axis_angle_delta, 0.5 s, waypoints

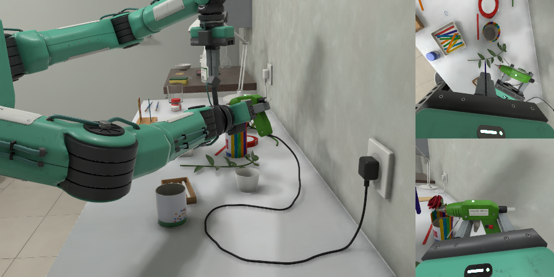R 735 241 182, 68 73 -3, 69 -62 37, 55. L 627 311 272, 0 0 -100, 85 -53 0, 1. Base. Camera 636 -802 438, -3 95 -30, 100 2 -4

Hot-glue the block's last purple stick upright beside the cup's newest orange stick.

right position: 0.0 0.0 0.0
left position: 1.9 -1.4 -0.3; rotation: 0.08 -0.47 -0.88 1.1; gripper: 0.0
base: 0.0 0.0 0.0
